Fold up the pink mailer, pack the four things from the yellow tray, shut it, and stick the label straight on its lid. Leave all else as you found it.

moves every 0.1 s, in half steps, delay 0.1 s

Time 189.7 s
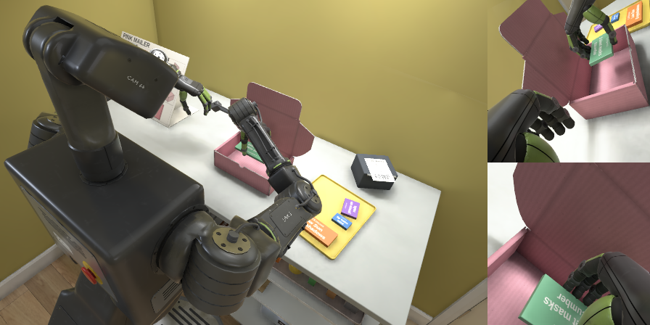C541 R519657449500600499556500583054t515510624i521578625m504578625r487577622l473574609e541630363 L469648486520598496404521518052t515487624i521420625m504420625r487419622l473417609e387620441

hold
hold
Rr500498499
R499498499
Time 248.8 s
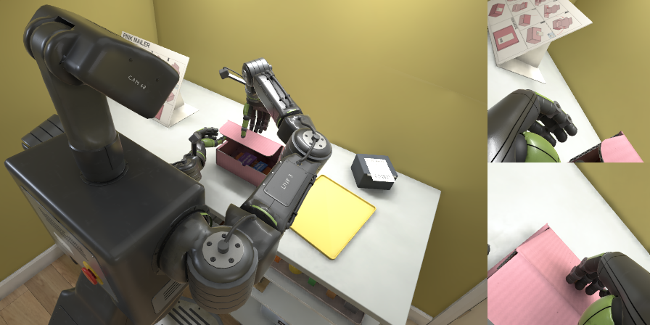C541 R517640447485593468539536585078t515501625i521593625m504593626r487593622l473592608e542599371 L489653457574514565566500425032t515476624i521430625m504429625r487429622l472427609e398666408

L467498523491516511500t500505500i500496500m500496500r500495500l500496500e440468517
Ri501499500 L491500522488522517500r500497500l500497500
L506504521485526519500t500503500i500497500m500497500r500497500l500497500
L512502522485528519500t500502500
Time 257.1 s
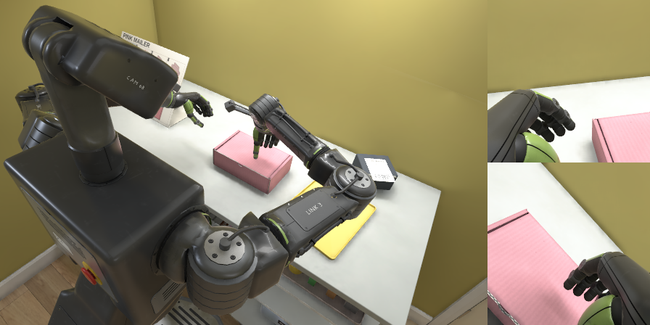C541 R528648434496600495536506593059t515510625i521583626m504584625r487584622l472587609e562607351 L478643469557581488455519413046t515483624i521423625m504421625r487422622l472420609e366616431

R579476476523494495500l501502500e543506425 L516470494515536508500t500496500i500502500m500501500
R577474475524494494500t500496500i500504500m500504500r500504500l500504499e537504425 L517470492515534508500t499500500r500502500l500502500
R579476473524494494500 L516472491514534509500t500501500m500501500r500501500
R580474475523494495500t500496500i500504500m500504500r500503500l500503499 L516470491514534509500t500500499m500501500r500501500l500501500
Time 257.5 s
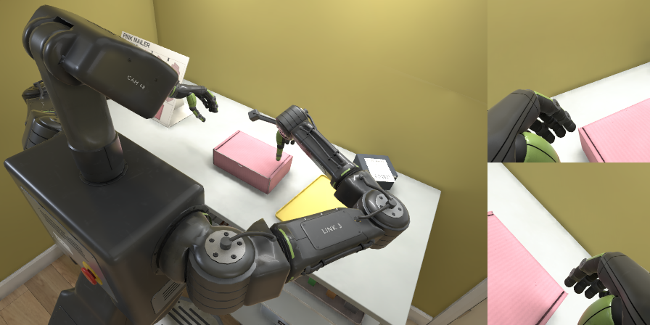C541 R545643430500599513531488594067t515506625i521588626m504588625r487589622l473589609e572607335 L481637468548586482433523429042t515481624i521425626m504423625r487424622l472422609e369614434

R579476476523494495500i500502500 L517470492514534509500t500495500i500503500r500501500
R579476476524494494500t500497500i500503500m500503500r500503500l500505498 L517470492514536509500t500499500i500502500m500503500r500502500l500502500
R579476476524494494500t500498500m500502500l500503499 L517470492512536508500t500497500i500503500m500502500
R580476475523494495500t500496500i500504500m500503500r500504500l500504499 L516468491514534506500t500501500i500501500m500503500r500502500l500502500
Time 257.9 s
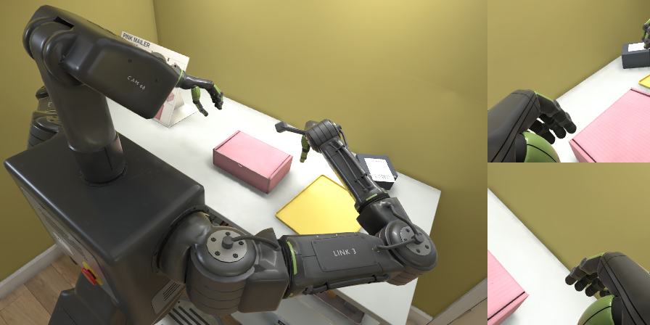C541 R563638426503595530526471592075t515502625i521591626m504592625r487592622l473592608e577609319 L484632466538590480416524451038t515479624i521427625m504426625r487426622l472424609e376614438

R582476476524494497500m500503500e507496437 L516468491515534508500
R580476475524494497500t500496500i500504500m500504500r500504500l499504498 L516470494514534509500t500501500i500501500m499500500l500501500
R579476476524494494500 L517472492514534509500t500495500i500503500m500501500r500501500l500501500
R579478476524494494500t500497500i500503500m500504500r500504500l499505498 L516470491512534508500t500498500i500501500m500502500r500502500l500502500
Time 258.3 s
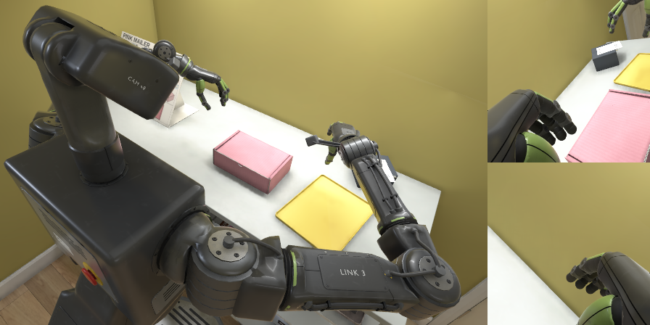C541 R580633422504589546520454587084t515498625i521596626m504596625r487596622l473594607e579609305 L488626465527594481405522476036t515479624i521429625m504427625r487427622l472425609e386614442

R580478478524494494500 L516470491512534508500t500496500i500502500
R579476476523496495500t500497500i500503500m500503500r500503500l500505498 L514470492514534509500t500501500i500501500m501500500l500502500
R576476479523496495500m500502500 L514472492514534509500t500501500i501500500m500501500r500501500e550474513
R570478482523496495500t500497500i500503500m500503500r501503500l500503498e493540493 L514474492512532508500t500500501i500501500m500502500r500501500
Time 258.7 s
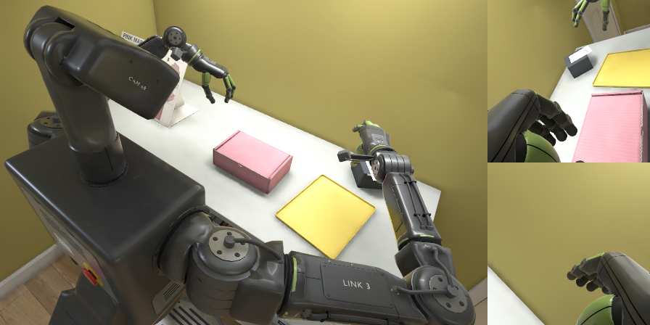C541 R597628418505579560515440578091t515494625i521600626m504599625r487600622l472599605e578608296 L491620463516597484401517503031t515476624i521431625m504429625r487429622l472427609e397611446

R572480480521496494500m500503500 L513474493512532508500t500496500i500502500m500501500r500501500l500501500
R575480478521494494500t500497499i500502499m500503500r500503500l500504498 L514472492512532508500t500499500i500501500m500501500r500502500
R577476478524494494500i500502499m500503499r500503500 L514470492514532506500t500499500m500501500l500501500
R579476479526494493500m500502500 L514472492514534506500i500501500m500502500r500502500l500502500
